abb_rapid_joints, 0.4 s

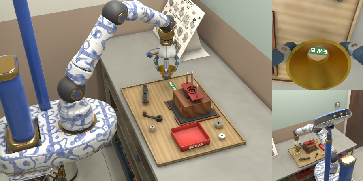R joints -14 35 13 90 -8 57 -40, 527 198 112, -1 1 -100, 36 93 0, 68, tips 0 -43 147, 36 20 147, -36 21 147. Torso joints 575. Base. Camera -11 -1308 1115, 20 80 -57, 96 -28 -6
MoveAbsJ [-13.7,34.8,12.9,89.6,-8.2,56.8,-40.0], vmax, fine, tool0;
g_MoveTo 67.9;
Set_thumb [0.0,-43.1,147.0];
Set_index [36.0,20.3,146.8];
Set_middle [-35.7,21.0,146.7];
Set_torso [574.7];
Set_base [0.0,0.0,0.0];

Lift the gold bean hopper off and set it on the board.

MoveAbsJ [-17.3,41.1,12.7,90.8,-10.1,49.1,-37.4], vmax, fine, tool0;
g_MoveTo 66.9;
Set_thumb [0.0,-42.6,147.0];
Set_index [36.0,20.3,145.8];
Set_middle [-35.5,20.8,145.8];
Set_base [0.1,0.0,0.0];
